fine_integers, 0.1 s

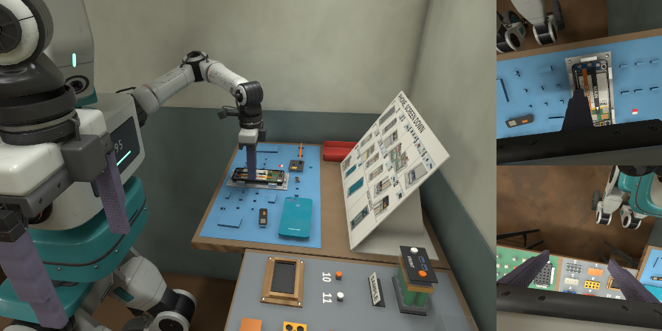R 292 -330 285, 0 0 -100, 0 100 0, 128. L 391 294 36, 0 0 -100, 4 100 0, 0. Base. Camera 522 -582 568, -14 86 -49, 99 14 -3
29217,-33028,28531,16,31414,11,12800,39109,29435,3560,595,31404,-49,0,0,0,0

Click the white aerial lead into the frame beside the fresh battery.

29207,-33026,28533,16,31413,10,12800,38909,29439,3751,597,31401,-49,10,0,1,-3
